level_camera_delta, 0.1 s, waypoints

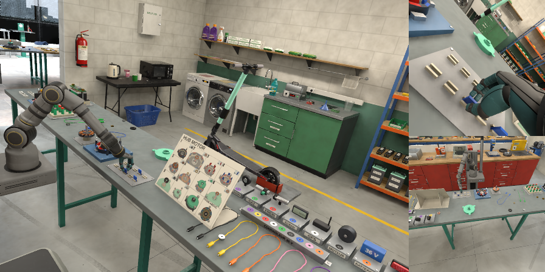R -314 741 1363, 0 100 1, 69 -1 73, 13, tips 12 27 105, 20 52 105, 6 52 105. Base. Camera 773, 5 34 94, 99 -15 0

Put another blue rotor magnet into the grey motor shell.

R500500500500499500489t500506500i501495500m500495500 B500500500
